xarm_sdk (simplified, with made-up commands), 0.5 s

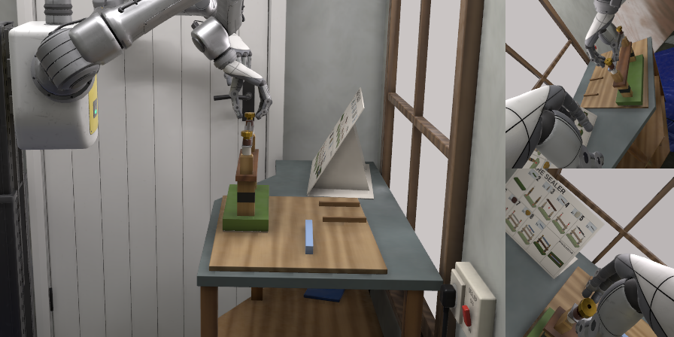R 530 131 257, 0 -1 -100, 100 -8 0, 33, tips 15 26 134, 25 76 136, 7 76 135, -11 76 131. L 525 401 305, 0 0 -100, -50 87 0, 20, tips 14 -26 134, 16 -76 135, 7 -47 80, -11 -43 71. Camera 232 -1849 609, 15 96 -25, 99 -15 1
right.set_servo_cartesian([530.3, 130.6, 256.9, 180.0, 0.5, 85.1])
right.set_gripper_position(275)
right.move_thumb(14.5, 26.0, 134.2)
right.move_index(24.8, 75.8, 135.9)
right.move_middle(6.8, 75.6, 135.0)
right.move_ring(-10.9, 76.0, 131.5)
left.set_servo_cartesian([524.7, 401.1, 305.3, -179.9, 0.0, -150.0])
left.set_gripper_position(164)
left.move_thumb(14.5, -25.6, 133.7)
left.move_index(16.4, -76.4, 135.1)
left.move_middle(7.0, -47.3, 79.8)
left.move_ring(-10.6, -43.3, 71.3)

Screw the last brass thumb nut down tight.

right.set_servo_cartesian([531.2, 129.1, 257.3, 180.3, -0.1, 130.6])
right.set_gripper_position(175)
right.move_thumb(15.5, 32.0, 134.2)
right.move_index(24.8, 68.9, 135.3)
right.move_middle(6.8, 67.8, 135.0)
right.move_ring(-10.9, 71.5, 131.5)
left.set_servo_cartesian([525.0, 400.8, 305.3, -179.9, 0.0, -150.0])
left.set_gripper_position(166)
left.move_thumb(14.7, -26.2, 133.8)
left.move_index(16.2, -76.0, 135.0)
left.move_middle(6.9, -47.4, 80.0)
left.move_ring(-10.7, -43.3, 71.4)
